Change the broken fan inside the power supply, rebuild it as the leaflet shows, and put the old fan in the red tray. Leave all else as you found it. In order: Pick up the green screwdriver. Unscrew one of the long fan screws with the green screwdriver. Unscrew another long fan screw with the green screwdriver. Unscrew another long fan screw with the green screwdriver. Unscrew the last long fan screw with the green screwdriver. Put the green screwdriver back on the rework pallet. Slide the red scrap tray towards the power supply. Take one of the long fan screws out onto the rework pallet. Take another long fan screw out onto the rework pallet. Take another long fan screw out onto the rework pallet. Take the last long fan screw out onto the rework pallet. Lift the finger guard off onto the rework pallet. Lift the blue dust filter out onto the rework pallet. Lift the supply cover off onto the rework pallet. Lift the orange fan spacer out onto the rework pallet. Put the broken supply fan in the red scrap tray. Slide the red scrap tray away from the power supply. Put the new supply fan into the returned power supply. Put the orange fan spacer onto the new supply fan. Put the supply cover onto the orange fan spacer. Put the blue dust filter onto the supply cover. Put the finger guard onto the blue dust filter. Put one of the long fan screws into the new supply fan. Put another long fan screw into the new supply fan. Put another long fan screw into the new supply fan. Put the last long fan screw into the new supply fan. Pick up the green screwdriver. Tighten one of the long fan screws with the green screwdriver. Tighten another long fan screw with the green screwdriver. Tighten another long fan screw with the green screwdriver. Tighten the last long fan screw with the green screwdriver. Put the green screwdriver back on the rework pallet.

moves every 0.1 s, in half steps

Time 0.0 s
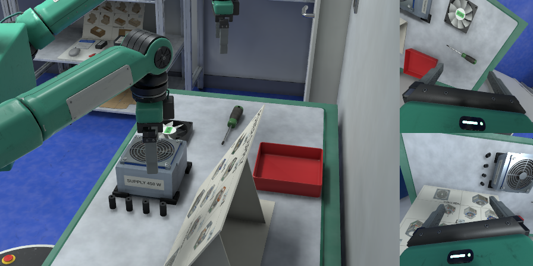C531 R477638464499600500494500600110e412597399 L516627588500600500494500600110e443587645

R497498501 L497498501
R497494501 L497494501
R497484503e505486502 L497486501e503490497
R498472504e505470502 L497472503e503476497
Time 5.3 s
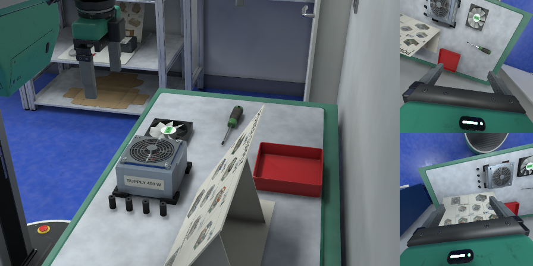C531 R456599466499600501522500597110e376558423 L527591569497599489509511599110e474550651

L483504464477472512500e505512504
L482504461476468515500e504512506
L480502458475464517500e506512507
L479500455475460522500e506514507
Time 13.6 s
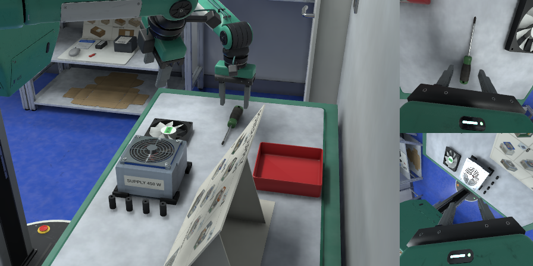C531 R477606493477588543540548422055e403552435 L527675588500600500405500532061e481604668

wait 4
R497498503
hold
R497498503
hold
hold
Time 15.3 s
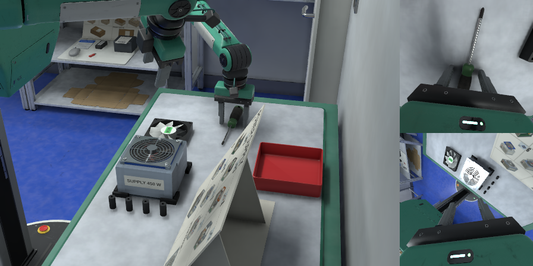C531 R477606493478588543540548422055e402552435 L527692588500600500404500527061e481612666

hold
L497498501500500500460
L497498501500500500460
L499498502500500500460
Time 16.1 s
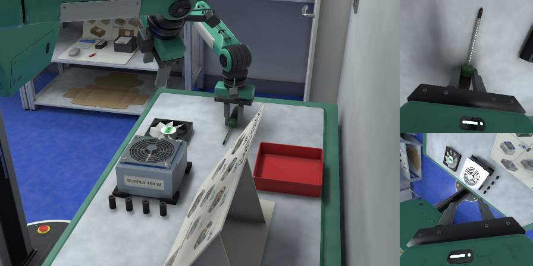C531 R477606493478588543540548422055e402552435 L527691588500600501404500527027e481612666

L495448498498504499500
L485436484498526499500
L470436469500552500500
L459438455502574501500e511468476
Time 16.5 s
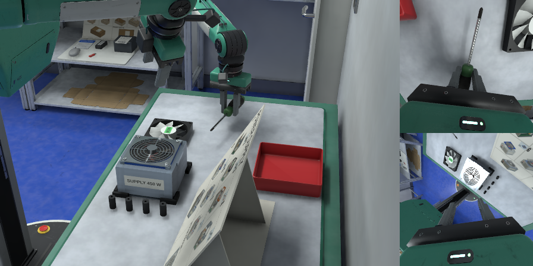C531 R477606493478588543540548422055e402552435 L522678583501600500415501552027e481607667

L451442447502590501500e512470468
L449444444500594500500e511470470
Re505504502 L449446444500592500500e511474466
L450446445500590500500e510480463
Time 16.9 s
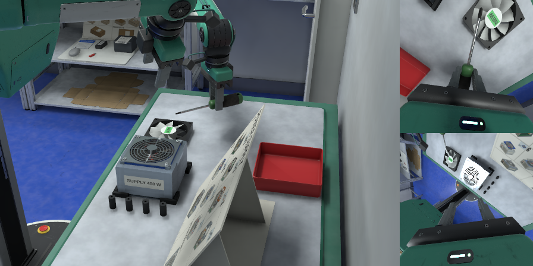C531 R477606493477588543540548422055e402553435 L513668572501600500462500592027e484600661

L452446445500586496500e509474467
L453454448498578490500e507478470
L459456451497568488500e505476474
L460462453497556483500
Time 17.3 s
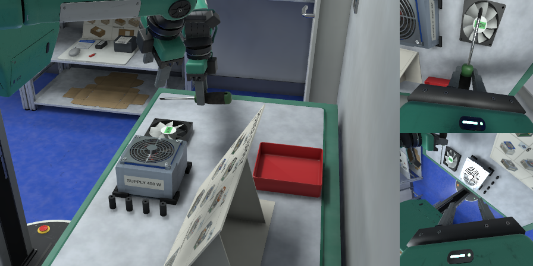C531 R477606493477588543540548422055e402552435 L502656559508600497526501596027e485594654

L463466455495546478500
L468468455490538474500
L470470456486532472500
L469470457483528470500
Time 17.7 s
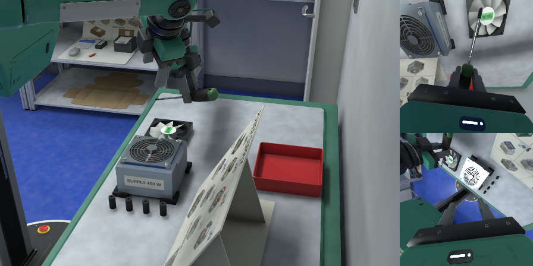C531 R477606493478588543540548422055e402552435 L495650549526595484552500585027e486590651

L469470457480526471500
L468472455479526473500
L468472455478526475500e501498498
L467470457476526476500e499498497
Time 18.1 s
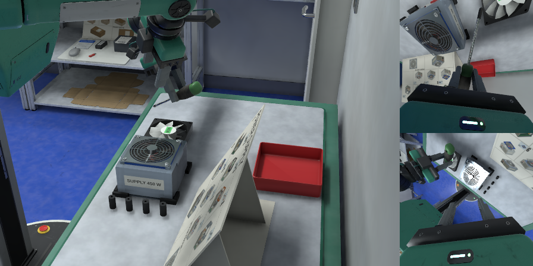C531 R477606493478588543540548422055e402552435 L488644538540584463568500573027e486589650

R499498506 L465470456476526476500e501512498
R502502525 L463470455473526477500e501518503
R505510548 L463470455472528479500e500520504
R507514567e535494525 L464468458472526479500e501528503
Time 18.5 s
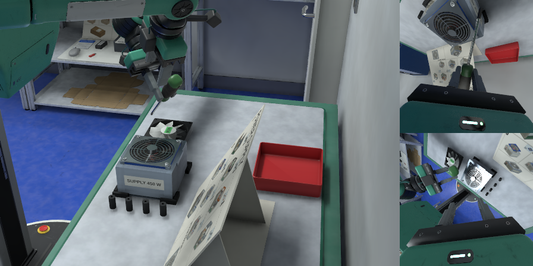C531 R478608500477588543540548422055e405552437 L481637528543567439582500558027e486592650

R509512577e541486530 L465468460473524481500
R506512564e536492527 L470476469477520487500
R504510546 L479484478484514491500
R500504524 L488490488492508494500
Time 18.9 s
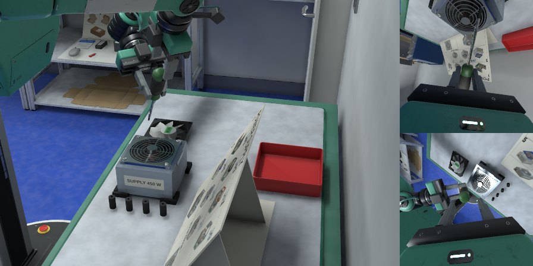C531 R480611511477588542540548422055e411550442 L476633522540554426588500547027e486597650

R498500510
hold
hold
hold
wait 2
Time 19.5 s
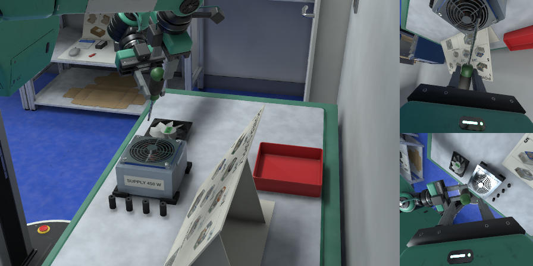C531 R480611512478588543540548422055e412550443 L475633521539553425589500546027e486598650

R492518512
R485540524
R482552529
R484554530
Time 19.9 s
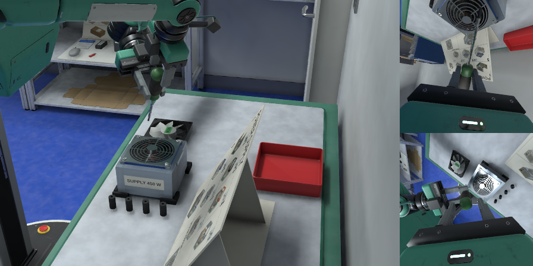C531 R478618516477588543540548422055e414552442 L475633521539553425589500546027e486598650

R484550530e518512508
R485540524e516506509
R489522515e509506504
hold
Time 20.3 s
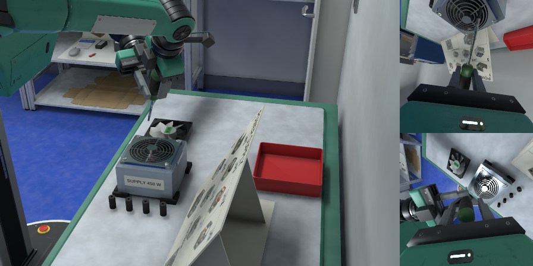C531 R475627521477588543540548422055e416554443 L475633521539553425589500546027e486598650

hold
R499498502500500500460
R499498502500500500460
R497498501500500500460
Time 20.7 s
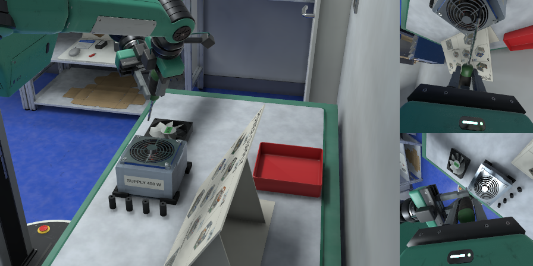C531 R475627521477588543540548422029e416554443 L475633521539553425589500546027e486598650

R497498501500500500471
hold
hold
L498498504500500500523
hold
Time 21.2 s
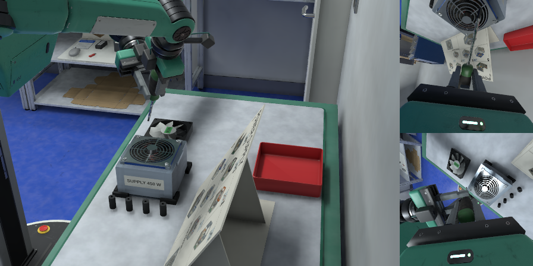C531 R475627521477588543540548422029e416554443 L475633521539553425589500546028e486598650

L497498501
hold
L497498501
hold
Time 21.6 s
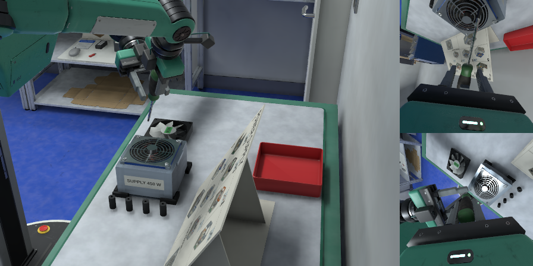C531 R475627521477588543540548422029e416554443 L475633521539553425589500546050e486598650

L492490514
L481476533
L477468551500498500500
L482470560501496503500
